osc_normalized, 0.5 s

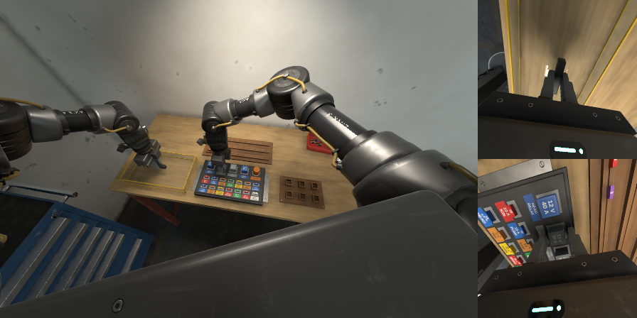R 519 -35 23, 0 0 -100, 92 -40 0, 41. L 583 250 36, 0 0 -100, 92 -39 0, 13. Base. Head -14 56. Camera 120 -17 655, 54 -14 -83, -24 -97 0

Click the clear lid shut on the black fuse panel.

[-0.074, -0.230, 0.236, 0.000, 0.000, 0.000, 0.26, -0.043, -0.097, 0.376, 0.000, 0.000, 0.000, 1.00, 0.000, 0.000, 0.000, 0.000, 0.000]
